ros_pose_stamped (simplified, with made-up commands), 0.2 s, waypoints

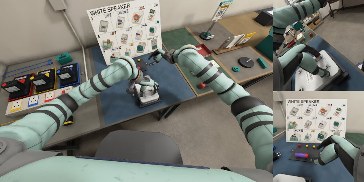R 561 -40 101, -10 69 -72, 99 15 0, 19, tips 13 17 104, 13 62 106, 5 36 62. L 374 -34 65, -21 -7 -98, -34 94 1, 62, tips 13 -3 106, 18 -71 106, 3 -84 105. Base. Head 4 54. Camera 134 5 539, 46 4 -88, 7 -100 -1
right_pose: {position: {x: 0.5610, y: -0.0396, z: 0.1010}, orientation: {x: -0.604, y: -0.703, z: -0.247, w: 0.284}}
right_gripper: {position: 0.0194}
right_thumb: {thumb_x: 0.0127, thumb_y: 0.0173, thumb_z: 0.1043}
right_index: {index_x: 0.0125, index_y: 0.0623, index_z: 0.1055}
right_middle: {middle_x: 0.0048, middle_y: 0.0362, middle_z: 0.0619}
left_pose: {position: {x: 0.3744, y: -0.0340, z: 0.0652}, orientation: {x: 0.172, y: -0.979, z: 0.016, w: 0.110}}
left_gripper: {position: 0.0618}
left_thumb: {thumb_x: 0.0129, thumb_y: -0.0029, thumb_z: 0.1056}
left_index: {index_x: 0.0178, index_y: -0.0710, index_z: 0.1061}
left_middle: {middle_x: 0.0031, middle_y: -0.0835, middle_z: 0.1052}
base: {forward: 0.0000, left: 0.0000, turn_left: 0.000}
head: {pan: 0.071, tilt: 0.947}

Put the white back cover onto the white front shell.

right_pose: {position: {x: 0.5612, y: -0.0397, z: 0.1009}, orientation: {x: -0.604, y: -0.703, z: -0.246, w: 0.284}}
right_gripper: {position: 0.0196}
right_thumb: {thumb_x: 0.0127, thumb_y: 0.0178, thumb_z: 0.1044}
right_index: {index_x: 0.0125, index_y: 0.0620, index_z: 0.1055}
right_middle: {middle_x: 0.0047, middle_y: 0.0365, middle_z: 0.0617}
left_pose: {position: {x: 0.3745, y: -0.0344, z: 0.0622}, orientation: {x: 0.172, y: -0.979, z: 0.016, w: 0.108}}
left_gripper: {position: 0.0470}
left_thumb: {thumb_x: 0.0137, thumb_y: -0.0269, thumb_z: 0.1045}
left_index: {index_x: 0.0170, index_y: -0.0616, index_z: 0.1058}
left_middle: {middle_x: 0.0042, middle_y: -0.0692, middle_z: 0.1042}
